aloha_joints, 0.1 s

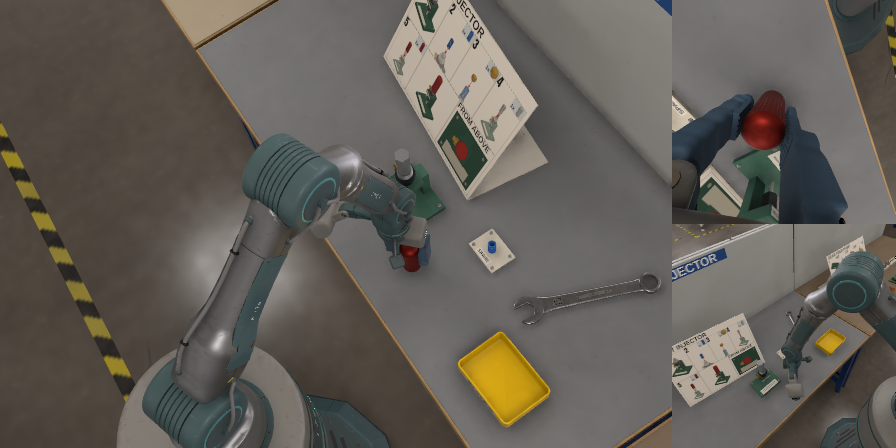R joints -33 45 115 -1 19 -24, 438 260 48, 1 0 -100, -84 55 0, 39. Torso joints 254. Base. Camera 347 -415 1680, -1 43 -90, 94 -31 -16
[-0.569, 0.791, 2.008, -0.009, 0.335, -0.414, 0.43, 0.254, 0.000, 0.000, 0.000]

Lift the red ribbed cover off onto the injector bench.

[-0.570, 0.792, 2.009, -0.010, 0.335, -0.413, 0.60, 0.254, 0.000, 0.000, 0.000]
